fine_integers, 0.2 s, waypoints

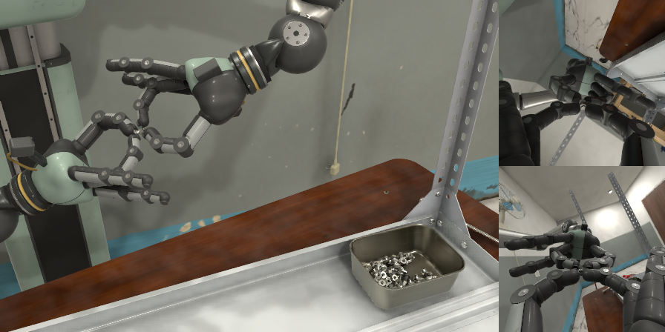R 410 80 985, 27 86 43, 94 -14 -32, 3, tips 0 -12 129, 23 96 135, 0 8 129, -23 96 135. L 410 85 988, -28 -86 -42, 87 -5 -49, 5, tips 0 13 128, 23 -98 133, 0 -9 131, -23 -95 135. Camera 990 -105 1313, -72 44 -54, 53 85 0
40966,8049,98482,-11070,-5405,-13420,275,0,-1215,12858,2303,9598,13496,0,830,12949,-2303,9638,13465,40995,8505,98830,14605,18854,-14283,495,0,1327,12840,2303,-9829,13307,0,-938,13069,-2303,-9533,13486

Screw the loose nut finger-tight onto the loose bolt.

40961,8094,98530,-11062,-5402,-13419,0,0,-1147,12790,2303,9620,13503,0,658,12946,-2303,9626,13493,40999,8400,98755,17509,14004,-12017,224,0,1235,12804,2303,-9863,13287,0,-749,13002,-2303,-9522,13496
